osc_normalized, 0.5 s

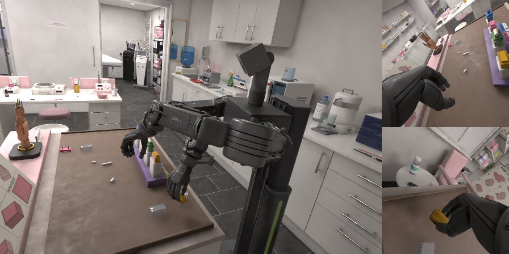R 364 169 922, 0 1 -100, 70 71 1, 18, tips 14 24 104, 17 55 105, 3 54 105, -11 53 102, -23 51 92. L 523 118 1067, 0 0 -100, -82 58 0, 24, tips 12 -21 105, 18 -57 105, 3 -58 106, -10 -58 102, -23 -60 92. Base. Camera 501 832 1452, -21 -91 -35, -98 18 10

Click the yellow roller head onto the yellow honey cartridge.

[0.207, -0.529, 0.456, -0.001, -0.004, -0.307, 0.93, -0.007, 0.000, 0.002, 0.000, 0.000, 0.000, 0.000, 0.000, 0.000, 0.000, 0.000, 0.000, 0.000, 0.000, 0.000, 0.000, 0.000, 0.000, 0.000, 0.000, 0.000, 0.39, 0.000, 0.000, 0.000, 0.000, 0.000, 0.000, 0.000, 0.000, 0.000, 0.000, 0.000, 0.000, 0.000, 0.000, 0.000, 0.000, 0.000, 0.000]
